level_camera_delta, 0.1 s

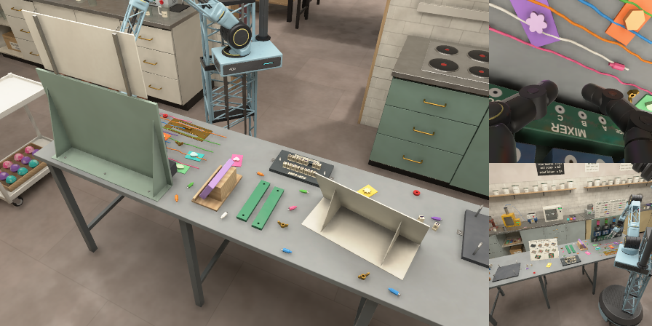R -567 1048 1494, 8 97 -21, 99 -9 -5, 26, tips 0 -26 176, 30 125 157, 0 23 178, -30 124 157. Base. Camera 1192, -1 66 75, 100 1 0

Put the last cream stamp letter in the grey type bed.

R433500514500501501501t500499500i500499500m500500500r500500500 B500500500
